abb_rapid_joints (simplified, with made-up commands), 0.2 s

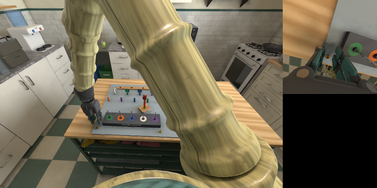R joints 141 -15 22 111 -7 -28 57, 629 57 56, -1 0 -100, -41 -91 0, 27. Torso joints 679. Base. Head -23 41. Camera 128 -32 636, 70 -29 -66, -38 -92 0
MoveAbsJ [141.0,-14.6,22.3,111.1,-6.7,-28.4,56.6], v10, fine, tool0;
g_MoveTo 27.0;
Set_torso [679.0];
Set_base [0.0,0.0,0.0];
Set_head [-22.5,41.0];

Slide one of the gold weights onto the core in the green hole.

MoveAbsJ [140.1,-14.5,23.4,112.1,-10.0,-26.8,60.8], v30, fine, tool0;
g_MoveTo 20.0;
Set_torso [677.9];
